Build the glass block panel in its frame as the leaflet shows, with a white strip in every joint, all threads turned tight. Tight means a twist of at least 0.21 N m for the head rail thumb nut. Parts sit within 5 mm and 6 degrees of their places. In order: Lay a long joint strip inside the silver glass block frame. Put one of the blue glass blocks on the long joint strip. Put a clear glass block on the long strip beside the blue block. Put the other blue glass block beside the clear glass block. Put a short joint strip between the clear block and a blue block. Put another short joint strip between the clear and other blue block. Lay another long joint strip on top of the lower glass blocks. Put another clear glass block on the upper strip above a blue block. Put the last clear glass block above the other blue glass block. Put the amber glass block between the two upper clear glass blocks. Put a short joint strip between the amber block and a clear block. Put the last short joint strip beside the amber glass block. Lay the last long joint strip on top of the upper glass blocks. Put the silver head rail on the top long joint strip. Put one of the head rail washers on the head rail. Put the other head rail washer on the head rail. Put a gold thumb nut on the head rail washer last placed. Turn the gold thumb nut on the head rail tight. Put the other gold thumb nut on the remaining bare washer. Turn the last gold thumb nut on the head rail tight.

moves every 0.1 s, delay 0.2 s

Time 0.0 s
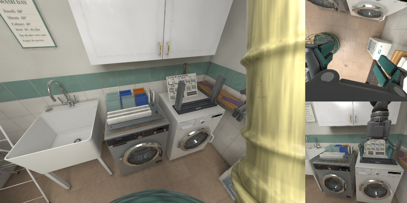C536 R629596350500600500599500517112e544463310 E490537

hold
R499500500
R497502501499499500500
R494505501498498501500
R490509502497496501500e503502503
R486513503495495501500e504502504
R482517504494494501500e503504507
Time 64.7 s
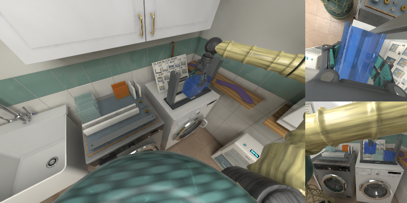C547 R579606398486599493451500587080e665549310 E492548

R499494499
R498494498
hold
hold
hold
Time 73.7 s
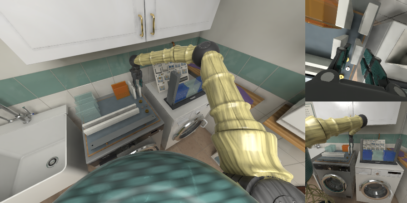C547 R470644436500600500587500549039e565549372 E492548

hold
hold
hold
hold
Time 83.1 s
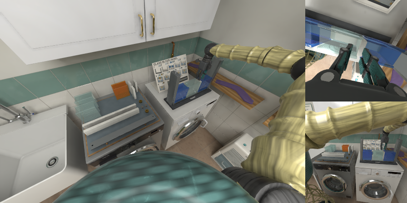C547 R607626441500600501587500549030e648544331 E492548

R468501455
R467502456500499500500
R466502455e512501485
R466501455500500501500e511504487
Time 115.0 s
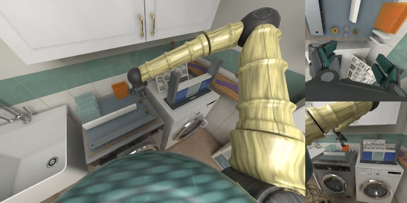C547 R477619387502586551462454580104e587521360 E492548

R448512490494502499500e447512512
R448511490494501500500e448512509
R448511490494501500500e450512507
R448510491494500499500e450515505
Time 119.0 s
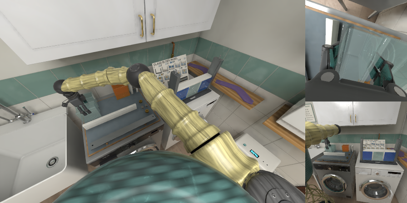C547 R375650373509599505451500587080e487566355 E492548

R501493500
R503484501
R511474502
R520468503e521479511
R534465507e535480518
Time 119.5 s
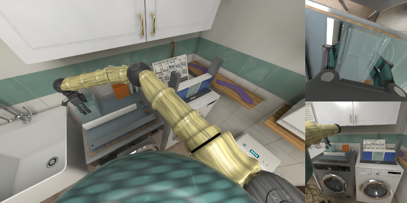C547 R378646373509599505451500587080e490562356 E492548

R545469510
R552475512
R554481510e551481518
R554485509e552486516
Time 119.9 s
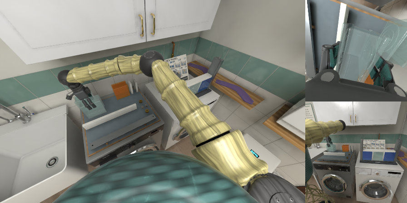C547 R395635376509599505451499587080e508552364 E492548

R555488510500501500500e554487514
R555491511501500501500e556490512
R555492511
R555491510501500501500e554490506
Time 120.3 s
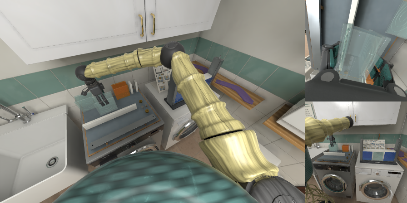C547 R416632380508599506452499588080e526548369 E492548

R554489511501500501500e555489503
R553485513502499501500e554488500
R552481515502499501500e553486497
R550476516e551486495
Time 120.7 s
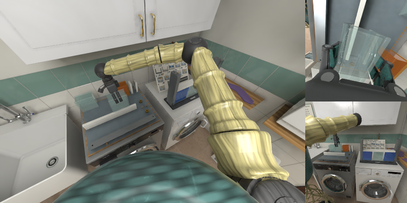C547 R442629386506599509451495587080e556543371 E492548

R548472517502500501500e550485492
R546470517e546485490
R545468518502500500500e545485488
R543467519502499501500e543487487
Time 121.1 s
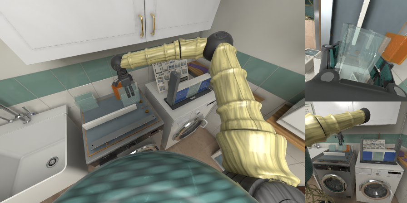C547 R464619393504599511450493586080e578538368 E492548

R542466519502499501500e543489486
R542466520502499501500
R542466520502499502500
R543466521501499502500e539494483
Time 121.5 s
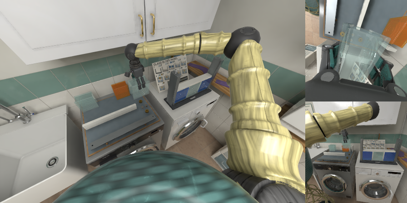C547 R483607401503599513449490585080e596533362 E492548

R542468521501499502500e537499484
R542471523502499502500
R544473524501499502500
R544476524e530502484
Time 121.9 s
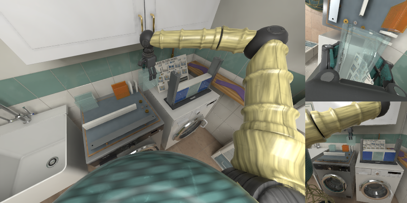C547 R502595411499599515448487584080e613532354 E492548

R544479525500500501500
R544484527
R545486528500501500500e519504489
R546491528499501499500e516508492
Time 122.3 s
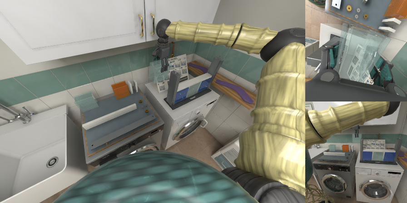C547 R522587422497599514447487584080e624532347 E492548

R545496528499501499500e513507494
R545499528499502499500e511506495
R545501527499502498500e508505496
R546504527499502498500e507506497
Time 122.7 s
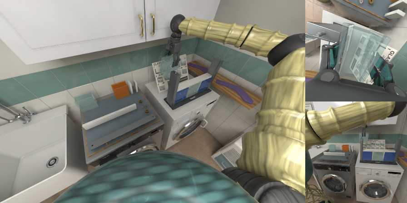C547 R542587435499599512448489585080e630536344 E492548

R545505526500502498500e506507498
R545507526500501497500e505507498
R546508525500501497500e503507500
R545508525499501498500e502506500
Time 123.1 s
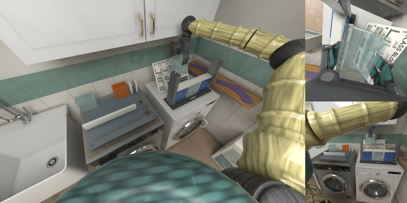C547 R563591447502599510450493586080e633539343 E492548

R545508525499501498500e499507503
R545508525499501497500e497508504
R545508526499501497500
R544506527499500498500
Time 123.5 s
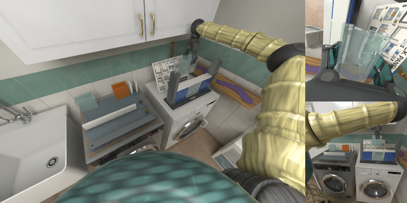C547 R584597458506600507451496587080e632543345 E492548

R542506527499500498500
R538505525e485510513
R532503523
R522502518
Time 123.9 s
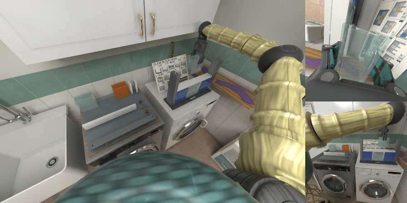C547 R604602470507600505451499587080e627547349 E492548

R514499512500500498500
R504496504
R498494500
R496493499501500500500
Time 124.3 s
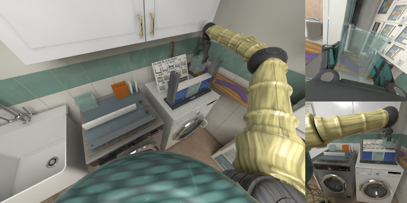C547 R612604476509600504451501587080e622549353 E492548

hold
R498494497
R502495489
R507494480
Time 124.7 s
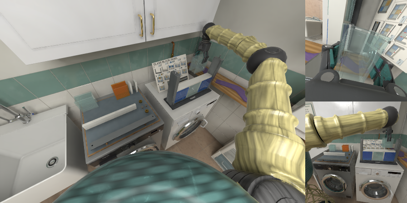C547 R612604476508600505451500587080e622549353 E492548

R514494471e533499478
R517495466
R517496466
R515495469
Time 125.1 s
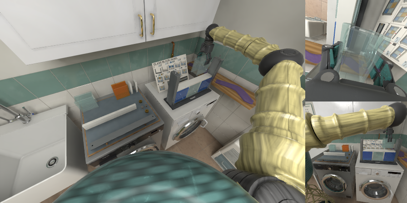C547 R617605465509599505451500587080e635548344 E492548

R511495475
R507494481
R505494488
R505495494
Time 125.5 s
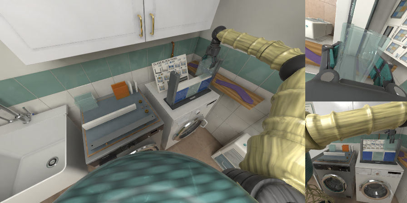C547 R622605455509599505451500587080e645548334 E492548

R505495499
R505496502e500506501
R503499501e501507500
R499503499e501504500
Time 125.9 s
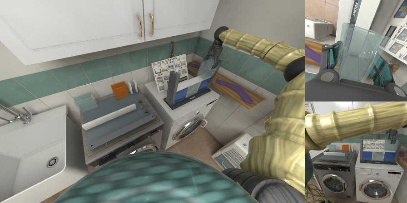C547 R625605454509600505451500587080e645549333 E492548

hold
R499497498
hold
hold
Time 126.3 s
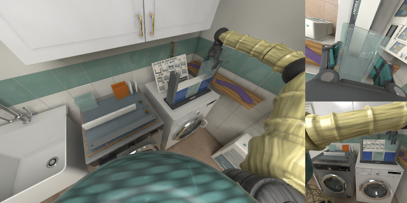C547 R626607455509599505451500587080e647550333 E492548

R500495499
hold
hold
hold
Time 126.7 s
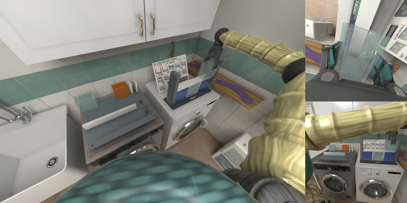C547 R627607455509599505451500587080e647550333 E492548

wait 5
R499499498500500500522
hold
R499500499
hold
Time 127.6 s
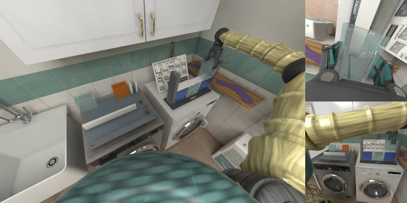C547 R627607455509599505451499587092e647550333 E492548

hold
hold
R499497499
R499493499
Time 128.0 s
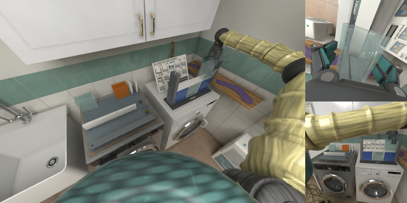C547 R627607455509600505451500587102e647550333 E492548

R499491499
R499492499
R499495499
R499497500
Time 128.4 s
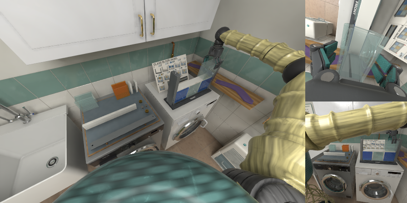C547 R627605455509599505451500587102e647549333 E492548

hold
hold
hold
Re501505500
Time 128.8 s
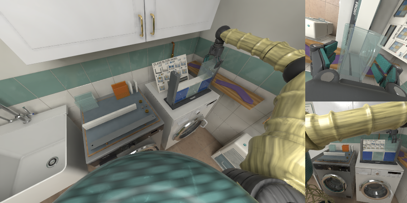C547 R627604455509600505451500587102e647548334 E492548

Re502512501
Re503517500
Re502518502
Re502517500
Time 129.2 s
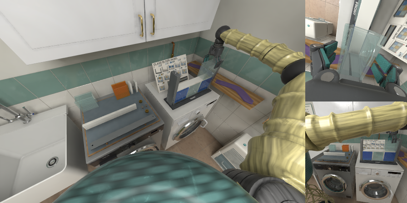C547 R627604455508600505451500587102e648553334 E492548

Re501518502
Re500518503
Re500518502
Re499518503
